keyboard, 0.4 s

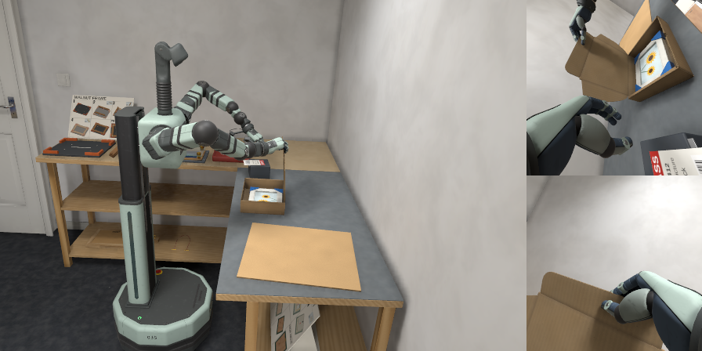R 116 545 1658, 49 54 69, 76 -65 -3, 0, tips 16 36 103, 17 46 106, 6 42 105, -10 39 101. L 12 663 1961, 35 94 4, -59 18 79, 31, tips 13 -18 105, 20 -61 105, 6 -61 105, -9 -33 55. Base. Camera 831, 2 38 92, 100 -5 0

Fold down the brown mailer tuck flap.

R> a8 f13 w1 k1 l25 thumb -1 -1 1 ring 0 1 0 L> x1
